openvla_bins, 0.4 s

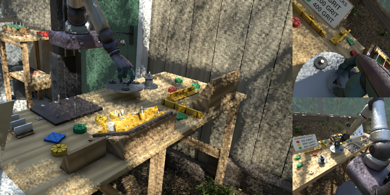R -105 -83 1342, -6 93 36, 84 24 -48, 33, tips 13 23 124, 24 69 125, 5 72 125, -10 43 56, -22 42 51. Base. Camera 501, 7 -93 -36

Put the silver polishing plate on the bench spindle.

153 97 159 125 167 143 48 128 128 128 128 128 128 128 128 128 128 128 128 128 128 128 128 128 128
